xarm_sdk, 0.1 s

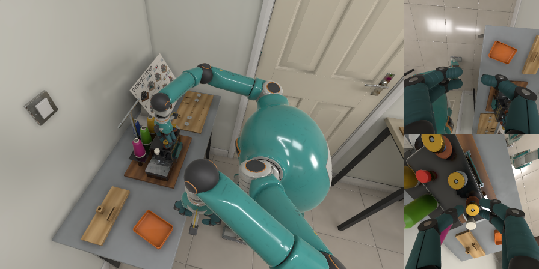R 495 89 184, 2 0 -100, -94 34 -2, 28, tips 0 -23 145, 12 22 147, -12 22 147. L 233 412 313, 1 0 -100, 100 8 1, 30, tips 0 24 129, 12 -23 131, -12 -23 131. Base. Camera 179 618 918, 17 -64 -75, -95 -30 4
right.set_servo_cartesian([495.2, 89.0, 183.9, -179.1, 0.3, -110.1])
right.set_gripper_position(186)
right.move_thumb(0.0, -22.5, 145.2)
right.move_index(11.5, 22.2, 146.6)
right.move_middle(-11.5, 22.0, 146.8)
left.set_servo_cartesian([233.0, 411.9, 313.1, 179.5, 0.0, 94.6])
left.set_gripper_position(201)
left.move_thumb(0.0, 24.3, 129.5)
left.move_index(11.5, -22.6, 130.8)
left.move_middle(-11.5, -22.6, 130.8)
base.move(0.0, 0.0, 0.0)

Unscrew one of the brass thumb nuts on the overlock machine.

right.set_servo_cartesian([495.1, 87.6, 183.9, -179.6, 0.4, -137.1])
right.set_gripper_position(188)
right.move_thumb(0.0, -21.9, 145.2)
right.move_index(11.5, 21.9, 146.5)
right.move_middle(-11.5, 21.7, 146.7)
left.set_servo_cartesian([233.2, 411.7, 312.9, 179.5, 0.0, 94.7])
left.set_gripper_position(200)
left.move_thumb(0.0, 24.1, 129.4)
left.move_index(11.5, -22.5, 130.9)
left.move_middle(-11.5, -22.5, 130.9)
